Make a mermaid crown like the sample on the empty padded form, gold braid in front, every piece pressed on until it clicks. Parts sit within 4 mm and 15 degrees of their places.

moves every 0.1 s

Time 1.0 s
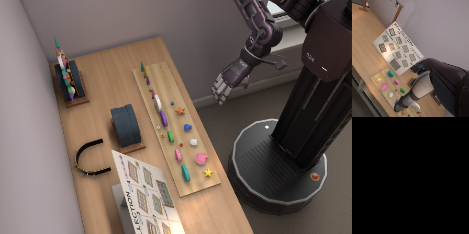C558 R542711403500600500417500444081t513490603i518589604m503590605r489590602l476588586e540652480

R501500499
hold
Ri501500500r500491501l500498501
Rm501500500r500464495l502480506
R502499500i502500500m502500500r502446473l505455497
Rr502457456l506449473
Rl503468461
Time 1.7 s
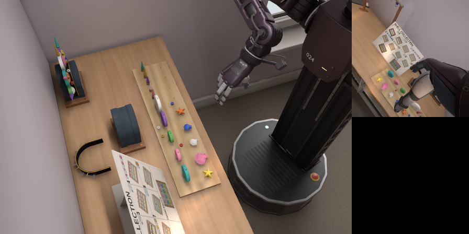C558 R542710403500600500417500444081t513490603i520589604m505590605r491536578l481543583e540652480

Rl502489471
Rl501499488
Rt500501500i500499500m500499500r500500496l501500495
R499496501499502500500t500512501i500485501m500488500l500501496e503496503
R497489503497505500500t500512501e508489508
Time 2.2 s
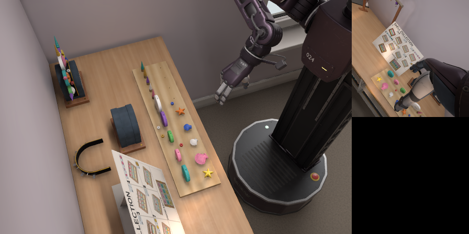C558 R542710403500600499417500445080t513493604i520584605m505586605r491533557l482533551e541651480

R489485508494509499500t500514501i500487500m500488500e507490516
R479486515492513498500t500512500i500489500m500488500e501499525
R470491522491516498500t500513500i500488500m500488500e496508532
R464497526491517498500t500513500i500488500m500488500e495514534
R462503529491517498500t500511500i500490500m500488500e495517534
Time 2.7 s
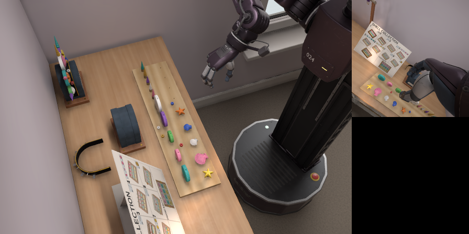C558 R531705411502599487407497463043t513511605i520565605m505568605r491533556l482533550e541652494

R461508531492517498500t500509500i500495500m500495500e496520534
R461512532493517498500t500503500i500497500m500495500e497522532
R462514533494516498500t500499500m500499500e498522529
R467513530496514498500t501511497i499493498m500492498r500500498l500500499
R476511523497511498500t500503499i500498499m500498499r500500499l501500500
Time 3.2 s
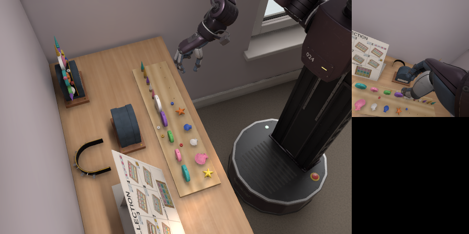C558 R510710428500596473400498493026t513520605i520557605m505559605r491533556l482533550e540663510

R487507513498507499500t501514496i499494498m500493497r500501498l500500499
R496503505t499496501i501503501m500502501r500500501l500500501
R500500500500501501500r500500501
Rm500503502
hold
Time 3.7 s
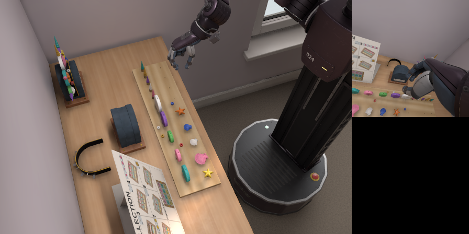C558 R505713433499595470400499502020t512524604i520556605m505556605r491534556l482533550e540665512

B502498504
B507494515
B513488529
B520483543
B526478554
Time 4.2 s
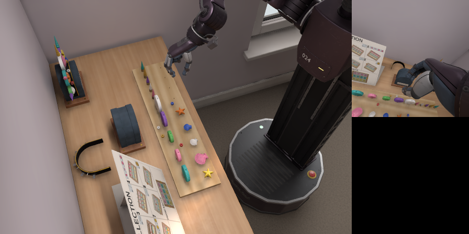C558 R501712423501595470400499494022t512522604i520556605m505557605r491534556l482533550e529665505

B530475564
B533472570
B535471574
B535472574
B532474569
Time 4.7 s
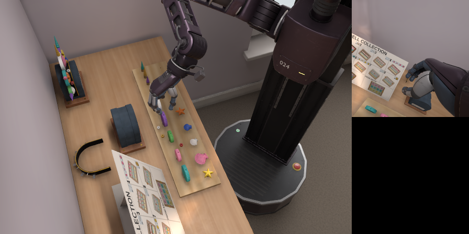C558 R491713388509595471405499468022t512522604i520556605m505557605r491534556l482533550e498665474

B529475563
B525478554
B520483543
B514488530
B507494516
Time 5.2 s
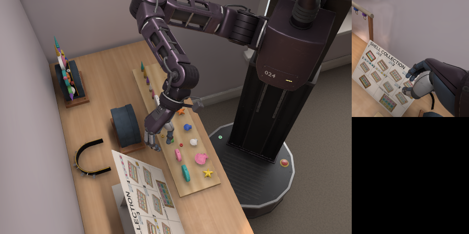C558 R491713361514595474413499451022t512522604i520556605m505557605r491534556l482533550e481665448

hold
hold
hold
hold
hold
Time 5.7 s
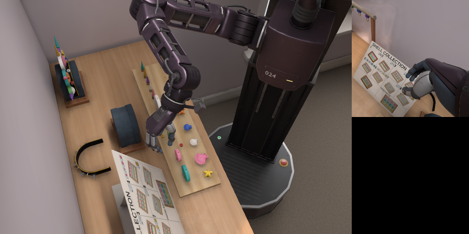C558 R491712361514595474413499451022t512522604i520556605m505557605r491534556l482533550e480665447

hold
hold
R500500501
R491504503499504499500
R480508506499508498500
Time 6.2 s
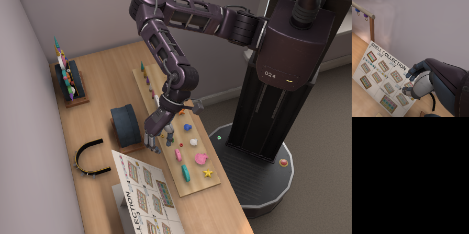C558 R491713361514595474413499451022t512522604i520556605m505557605r491534556l482533550e480666448

R466514511499512497500
R457519515498515496500
R454523517498517496500e494518518
R455524518499518497500e496515514
R457525518499518498500e496518511
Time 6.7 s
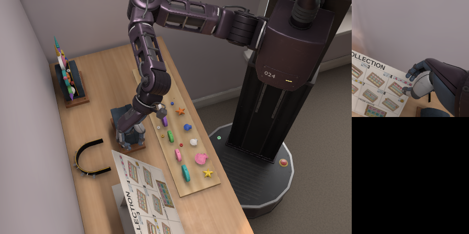C558 R470722368513594467403505475022t512522604i520556605m505557605r491534556l482533550e477675456

R458526519500518498500e496520510
R458527521500519498500
R460528522500519498500
R462529523500519499500
R464530524500520500500
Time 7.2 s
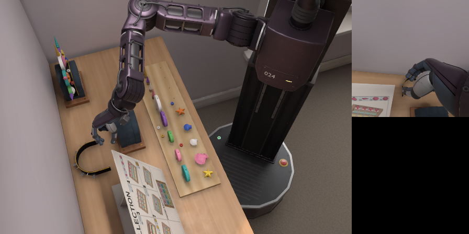C558 R445739380505593464401509512022t512522604i520556605m505557605r491534556l482533551e475684459

R467531524501520500500
R469531523501519500500e498517497
R472531523501519501500
R474533525501520502500
R477532524501519502500
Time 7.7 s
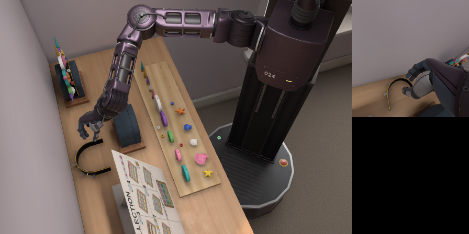C558 R427756393491594466412509547022t512522604i520556605m505557605r491534556l482533551e474691457

R480533523501519502500
R483534523501519503500
R486535522501519504500
R489535519500519505500
R492535517500519505500e504524481
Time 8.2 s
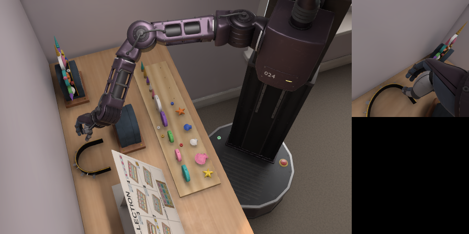C558 R417775405475593473433504574022t512522604i520556605m505557605r491534556l482533551e475699449

R495531512501516504500e505528481
R498525508501512503500e505524482
R500517504500508502500
R501510501500504502500
R502504500500502501500
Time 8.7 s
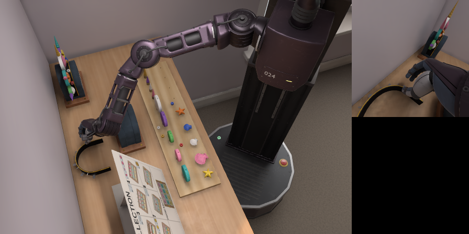C558 R415787409465591479449500586022t512522604i520556605m505557605r491534556l482533551e477709441

hold
R501499500
hold
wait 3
R502499501
R503498501
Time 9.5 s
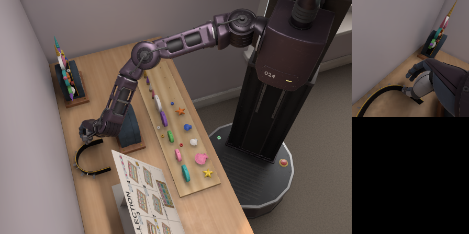C558 R415788409465591480450500587022t512522604i520556605m505557605r491534556l482533551e477710441

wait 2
R501499500
hold
R500504500
R499513501
R499519502
